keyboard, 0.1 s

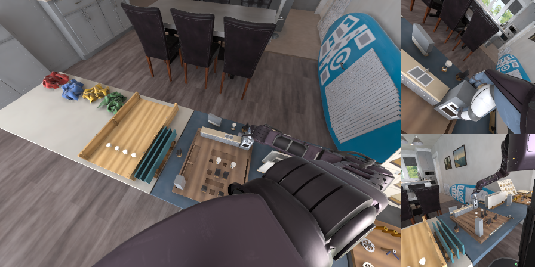R 261 623 365, 0 100 -1, 33 1 95, 42, tips 12 12 104, 21 66 105, 5 66 106, -9 36 47, -18 35 43. Base. Head -25 58. Camera 749, 0 85 53, 100 0 0

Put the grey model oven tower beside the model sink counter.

> z10 thumb 0 -1 0 ring 0 -1 3 little 0 -1 1
